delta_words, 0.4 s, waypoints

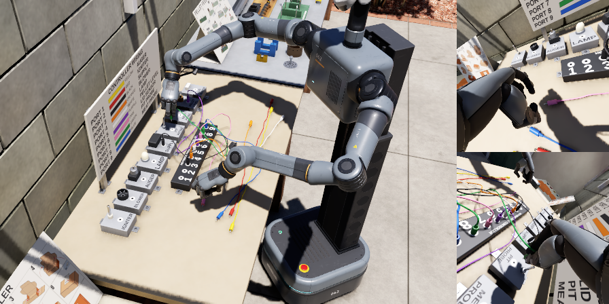R -197 1236 1625, -9 99 -6, -10 -7 -99, 2, tips 16 32 125, 24 49 124, 6 53 126, -14 43 56. L -38 1277 1216, -3 99 13, 97 0 24, 10, tips 18 -28 107, 26 -64 109, 6 -44 75, -13 -40 66. Base. Camera 1361, 2 66 75, 100 -3 0

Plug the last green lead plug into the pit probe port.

R left 1 down 35 near 1 tipaway 0 close 2t502518495i499491496m500489494r500500500 L down 47 near 1 tipnear 7 ccw 2 tipright 1t500500500i500500500m500500500r500500500 B500500500
